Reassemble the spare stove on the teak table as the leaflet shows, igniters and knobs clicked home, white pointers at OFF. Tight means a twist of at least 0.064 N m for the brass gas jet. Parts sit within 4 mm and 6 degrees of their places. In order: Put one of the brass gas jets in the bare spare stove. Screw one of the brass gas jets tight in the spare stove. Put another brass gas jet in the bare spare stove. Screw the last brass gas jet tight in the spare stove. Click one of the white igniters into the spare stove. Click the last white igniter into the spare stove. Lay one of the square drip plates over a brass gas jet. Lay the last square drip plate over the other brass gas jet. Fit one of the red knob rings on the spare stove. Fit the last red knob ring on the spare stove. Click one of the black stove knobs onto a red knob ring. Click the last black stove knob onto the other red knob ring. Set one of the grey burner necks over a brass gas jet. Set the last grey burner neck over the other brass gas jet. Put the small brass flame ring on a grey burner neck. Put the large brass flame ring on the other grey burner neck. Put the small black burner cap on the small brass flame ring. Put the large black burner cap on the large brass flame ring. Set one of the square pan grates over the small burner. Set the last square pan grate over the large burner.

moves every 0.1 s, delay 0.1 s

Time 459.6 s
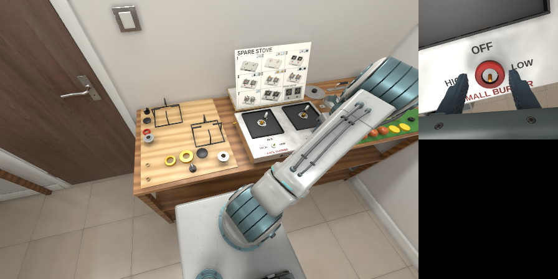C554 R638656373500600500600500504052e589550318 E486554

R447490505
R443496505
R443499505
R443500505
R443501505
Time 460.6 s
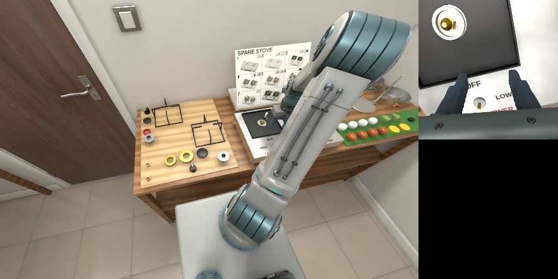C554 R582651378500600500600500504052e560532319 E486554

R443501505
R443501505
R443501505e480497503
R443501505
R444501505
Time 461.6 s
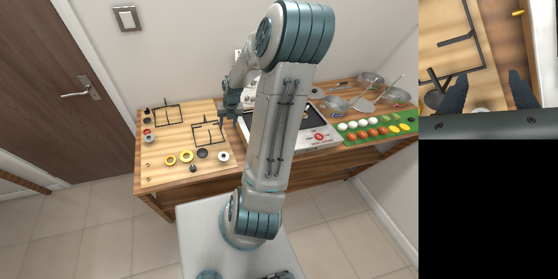C554 R522652383500600500600500504052e535530324 E486554

R443501505
R443501505
R443501505
R444501505
R444502505
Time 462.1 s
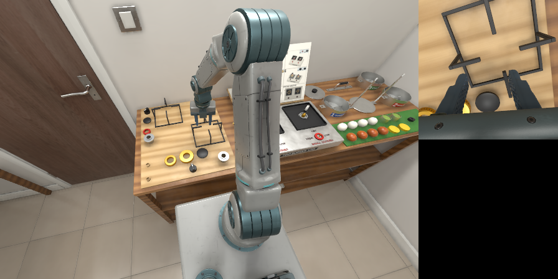C554 R493653386500600500600500504052e521534329 E486554

R443503505e475514511
R443504505
R444506505
R444507505
R444508505
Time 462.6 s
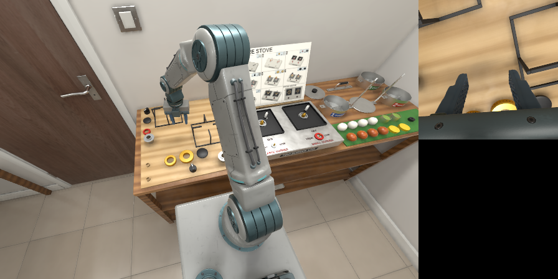C554 R463655389500600499600500504052e507542335 E486554

R444508505
R444508505
R444508505
R445509505
R450513504
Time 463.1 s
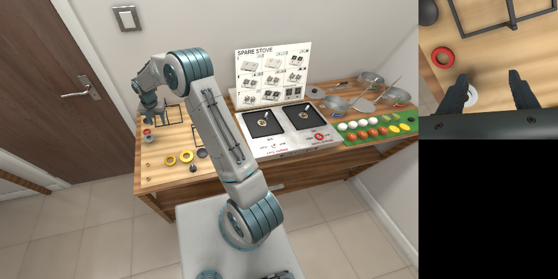C554 R433659391500600499600500504052e489556340 E486554

R458518504
R475521503
R490520501501500501500
R499512500
R501504500
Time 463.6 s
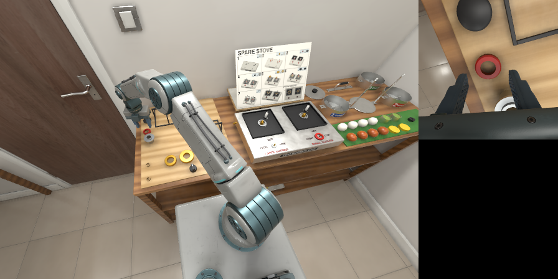C554 R416668393500600500600500504052e477571342 E486554

hold
hold
hold
R500500500
R500502500
R500511500
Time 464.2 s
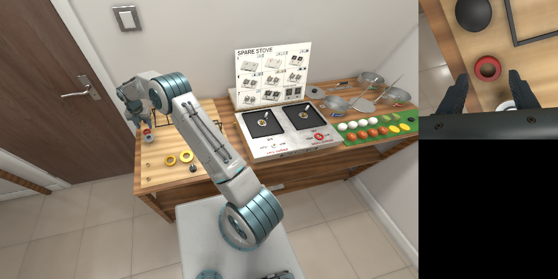C554 R416669393500600500600500504052e477571342 E486554

R500519500
R500521500
R500517500
R500509500
hold
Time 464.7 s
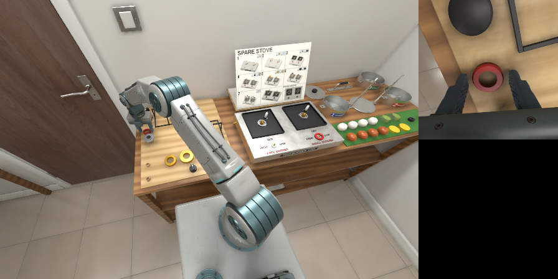C554 R416677393500600500600500504052e475576344 E486554

hold
hold
R500500500500500500460
R500500500500500500460
R500500500500500500490
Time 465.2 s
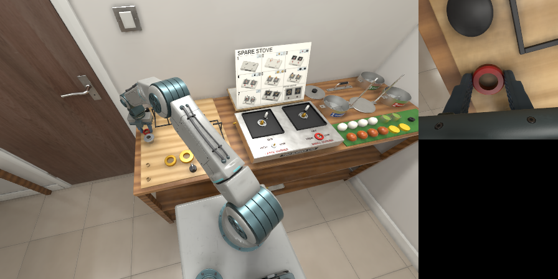C554 R416678393500600500600500504040e475576344 E486554

R500500500500500500490
R500500500500500500490
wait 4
R502483500
R506467499
R517459496e519466495
R531465493
R543473492
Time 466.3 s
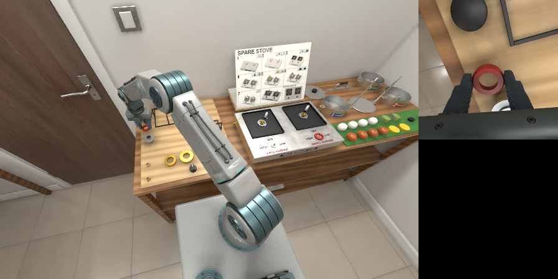C554 R419667392500600501600500504040e479568342 E486554

R550480490
R553484489
R554485489
R554485489
R553484489
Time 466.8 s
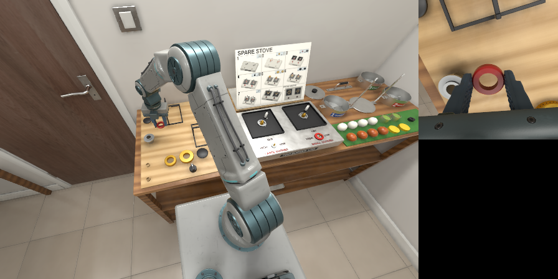C554 R444656387499600501600501504040e496547336 E486554

R553485489
R553488489
R553499489
R552508490
R553509490
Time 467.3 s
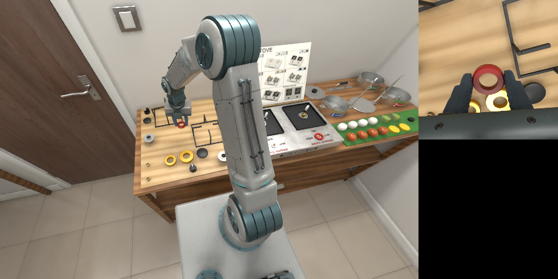C554 R472650382499600501600501504040e512534328 E486554

R554503489
R555499488
R556498488
R555499489
R555499489
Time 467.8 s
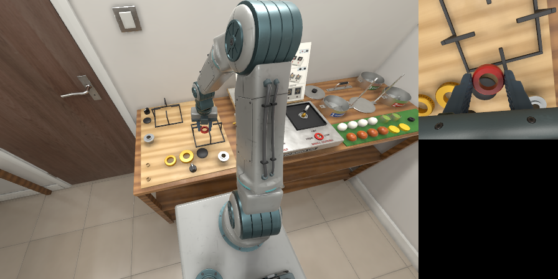C554 R500652376499600500600501504040e525529322 E486554

R555498489
R555498489
R555499489
R555499489
R555499489e523497489
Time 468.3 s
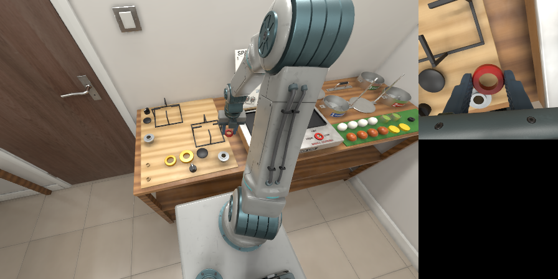C554 R529652370499600500600501504040e536525315 E486554

R555499489
R556499489
R555499488
R555499488
R554500489500500499500
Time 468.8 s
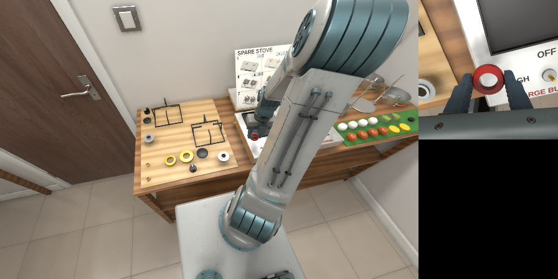C554 R558651364499600500600501504040e547524310 E486554

R549506491
R540514492
R524519495
R509520498
R500513500
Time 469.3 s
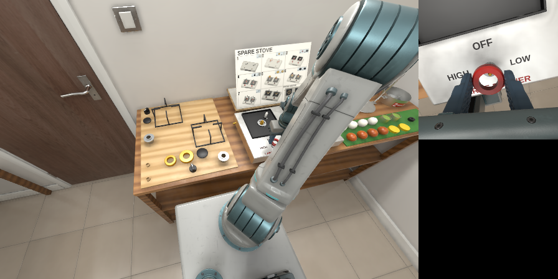C554 R580656359499600500600501504040e558527311 E486554

hold
hold
hold
hold
R500504501
R500507502
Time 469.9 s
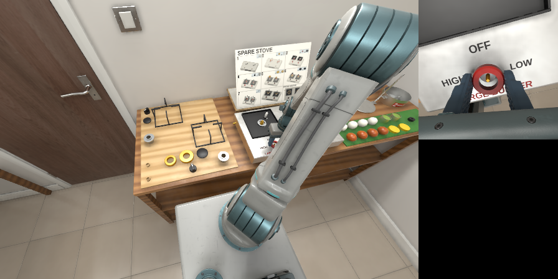C554 R580659359500600500600500504040e559529313 E486554

R500509502
R500507501
R500505500
hold
hold
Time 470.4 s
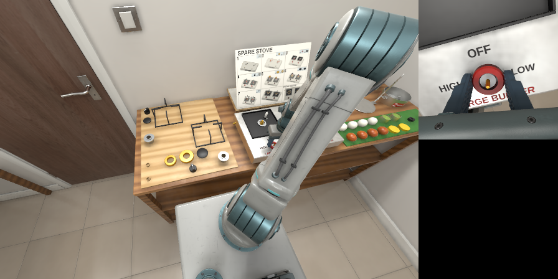C554 R580662360500600500600500504040e561530316 E486554

R500500500
hold
hold
hold
R500500500500500500512
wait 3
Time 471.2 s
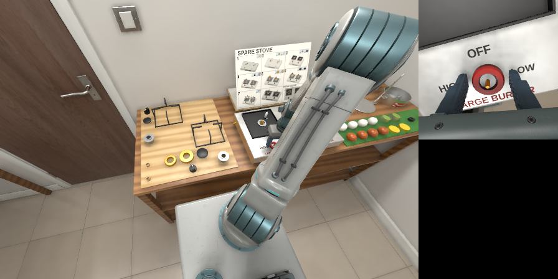C554 R580662360500600500600500504052e560530315 E486554

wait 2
R498484501
R493470503
R478469509502498500500
R462479516503497500500
R452490522503497500500
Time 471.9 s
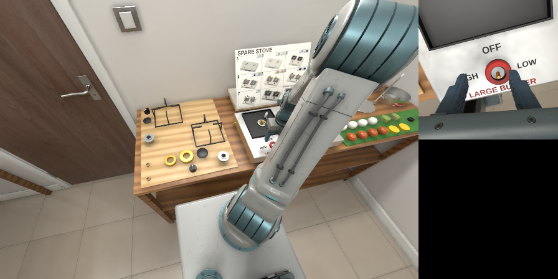C554 R574652362500600502600500505052e555526310 E486554

R448496522503497501500
R447500522504497501500
R447501522504497501500
R447501522503497501500
R447501523503497501500
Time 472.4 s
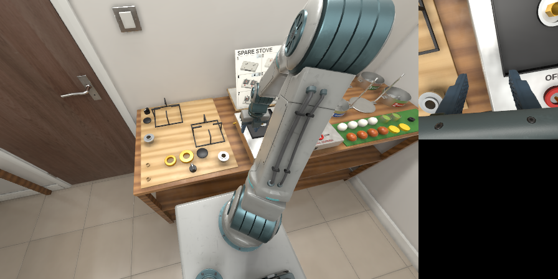C554 R547651374499600508599500511052e545525312 E486554

R448501523504497500500
R447500522504497500500
R447500522504497501500
R448501523504497501500
R448501523504497501500
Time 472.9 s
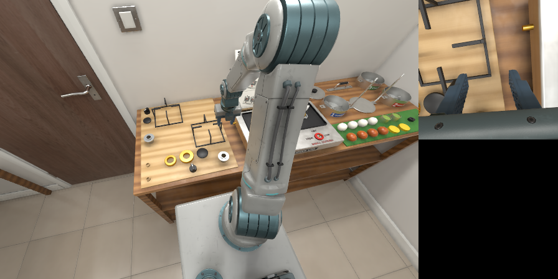C554 R519651386498599514599500516052e534527319 E486554

R447501522503496501500
R447500521503497501500
R448501522504497501500
R448501522504497501500
R447501522504497501500
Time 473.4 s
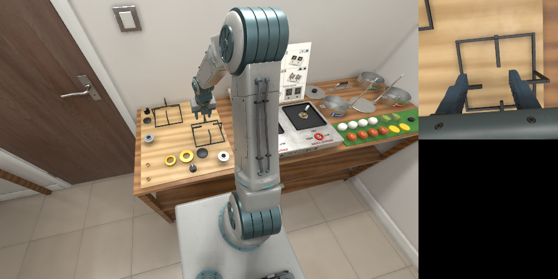C554 R492652397496598520598500522052e521532327 E486554

R447500522503497501500
R447500522503497501500e478517515
R448501523504497502500e478519515
R448501523504497502500
R447500522504497501500
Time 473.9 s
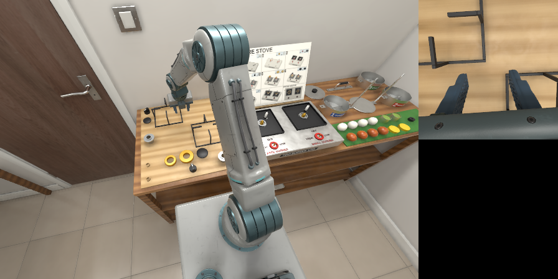C554 R464652409493596525596500527052e508541335 E486554

R447500522504496501500
R448501522504497501500
R448501522504497502500
R447501522503497502500
R448501522503497501500
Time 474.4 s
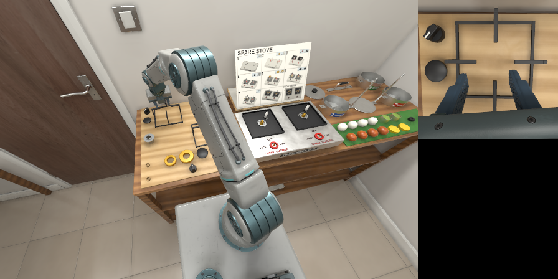C554 R436652421489595531595500532052e493554341 E486554

R449505522504497501500
R449509522504497502500
R455516520504497502500
R464522517503498501500
R478524510502499501500
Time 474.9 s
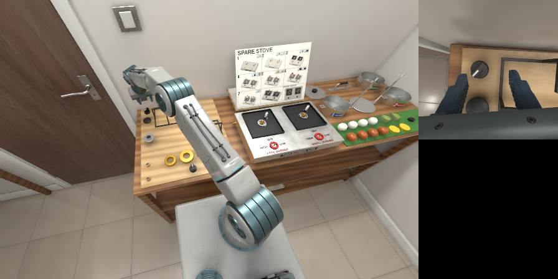C554 R411657431486593535593500537052e478579347 E486554

R491522505
R499512502
hold
hold
hold
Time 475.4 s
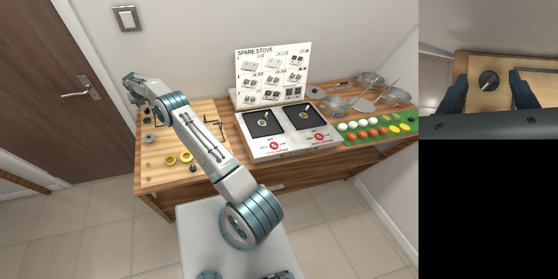C554 R407665433485592536593500538052e474592349 E486554

hold
R501506498500490500494
R501513496500482500500
R502519496500486500500
R501521498500494500500
R499521498
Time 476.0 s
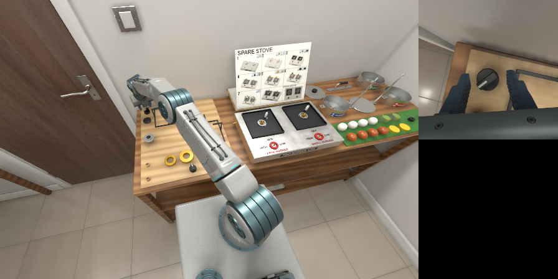C554 R407669432479592533585500553046e477590351 E486554

R500517500
R501510500
hold
hold
hold
R500500500500500500460
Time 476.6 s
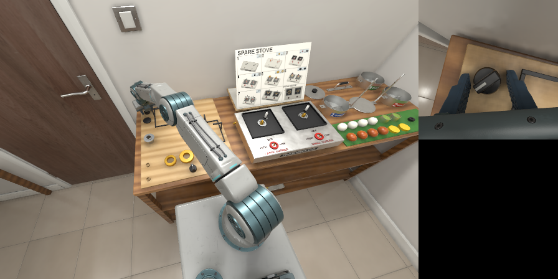C554 R408676432479592533584500554046e476594351 E486554

R500500500500500500460
R500500500500500500460
hold
hold
hold
R501482499
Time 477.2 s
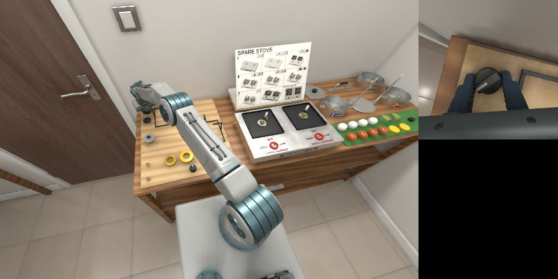C554 R408676432479592533584500554033e476594351 E486554

R504464499500501500500
R514451497500506500500
R525454495500511500500
R536458492500515500500
R545465490500517500500
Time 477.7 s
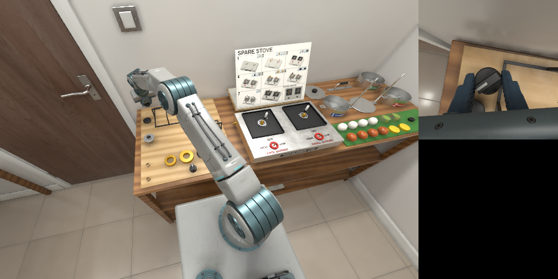C554 R415657430482592535590500544033e480578348 E486554

R552476489499518500500
R556487487499518500500e520459484
R558496487499517499500e519465484
R558499486500517499500e516470484
R558500486500517499500e514474483
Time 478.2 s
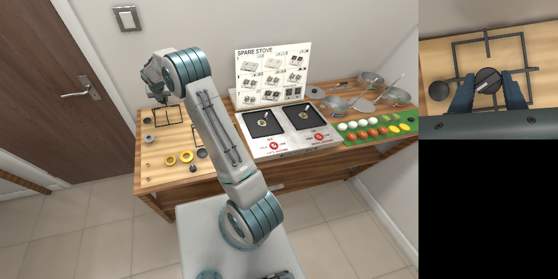C554 R443649424494592539599500514033e490554339 E486554

R558499486500517500500e513477484
R558499486499517500500
R559500486499517500500
R559500486500517499500
R559499486500517499500
